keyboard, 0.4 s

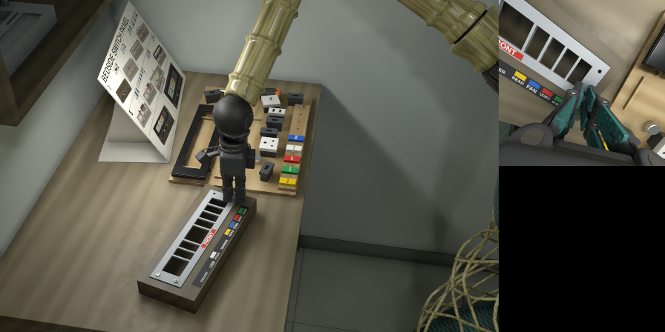R -34 1022 1081, 0 100 0, 8 0 100, 7. Base. Camera 1868, 0 65 76, 100 0 0

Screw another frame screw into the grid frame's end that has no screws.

> a4 f2 s7 e43 x7
